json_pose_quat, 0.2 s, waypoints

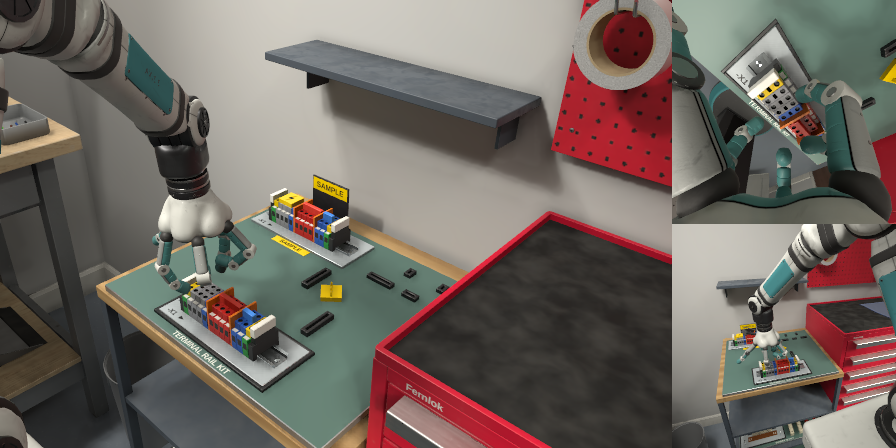R 512 206 95, 5 -8 -100, -8 -99 7, 104, tips 0 -126 122, 34 -11 147, 16 22 108, -16 22 108, -34 -11 146. Base. Camera 4 -411 650, 70 51 -50, 61 -80 3
{"arm": {"position": [0.512, 0.206, 0.095], "rotation": [0.037, 0.998, -0.039, 0.025], "gripper": 0.104, "thumb": [0.000, -0.126, 0.122], "index": [0.034, -0.011, 0.147], "middle": [0.016, 0.022, 0.108], "ring": [-0.016, 0.022, 0.108], "little": [-0.034, -0.011, 0.146]}, "base": [0.000, 0.000, 0.000]}

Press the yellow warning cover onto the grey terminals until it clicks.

{"arm": {"rotation": [0.037, 0.998, -0.036, 0.025], "thumb": [0.000, -0.125, 0.122], "index": [0.035, -0.011, 0.146], "little": [-0.035, -0.011, 0.147]}}
